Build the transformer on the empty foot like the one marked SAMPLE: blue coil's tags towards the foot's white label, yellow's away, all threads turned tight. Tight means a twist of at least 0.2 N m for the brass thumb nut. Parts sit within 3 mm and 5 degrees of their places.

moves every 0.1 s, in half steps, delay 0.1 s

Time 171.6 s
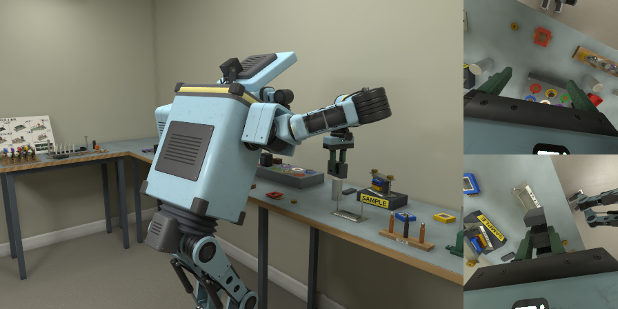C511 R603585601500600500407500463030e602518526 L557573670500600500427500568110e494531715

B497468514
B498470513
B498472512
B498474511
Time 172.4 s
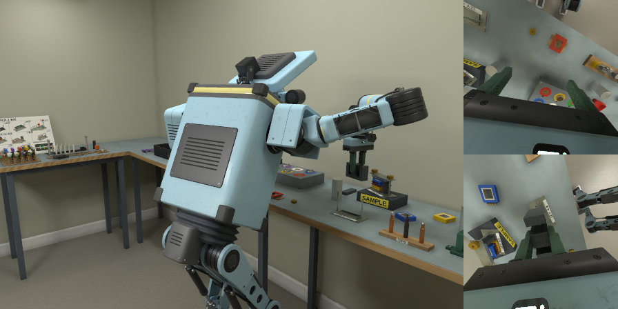C511 R618585593500600500410500456030e624518518 L568573658500600500422500563110e502531698

B499484506
B499487505
B499490505
B499492504
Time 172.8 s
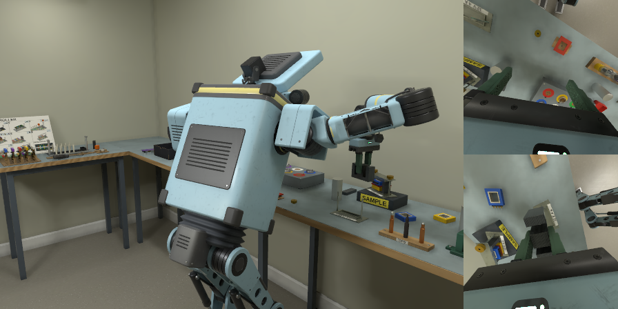C511 R623585591500600500411500454030e631518515 L571573655500600500421500561110e505531693

B499494502
hold
hold
hold
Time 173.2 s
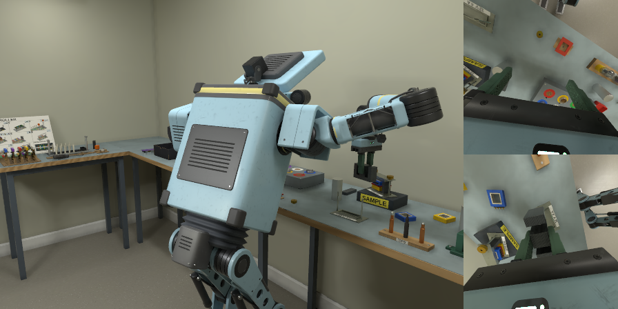C511 R624585590500600500411500454030e633518514 L572573653500600500421500561110e506531692

R485502511500494500500 L483504514500500500460
R473514517500488500500 L467508530500498500460
R460528527500478500500 L443512553500496500461
R456538532500470500500 L423516571500492500500
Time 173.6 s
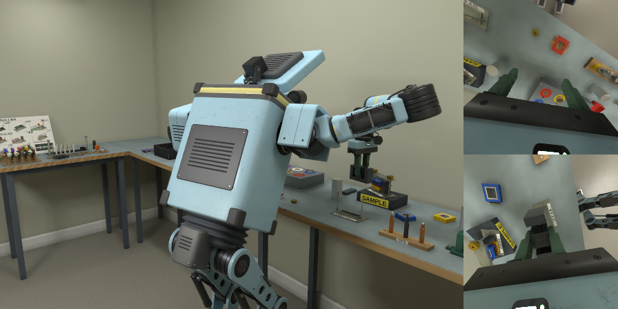C511 R619589594500600500416500446030e634514521 L565574660500600500420500560074e498533696

R465538524500478500500 L411518582500488500500
R478532514500490500500 L408518586500482500500e388516538
R490522506 L407520584498476501500e385512528
R496512500 L407520584498472501500
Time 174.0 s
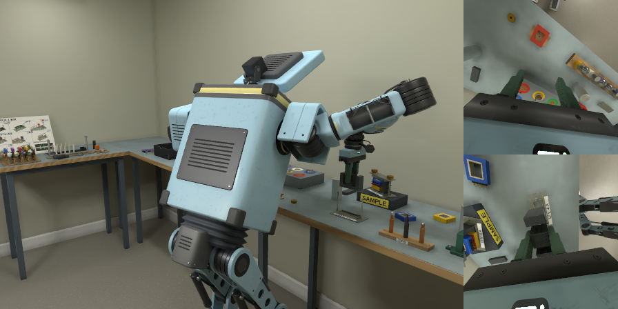C511 R614597598500600500422500437030e635512529 L549578676501600500414500551064e480536703

R500504500 L407518584501468502500
L407520584501464502500
R500498500 L407520584500464500500
L408520586500462500500e398510486
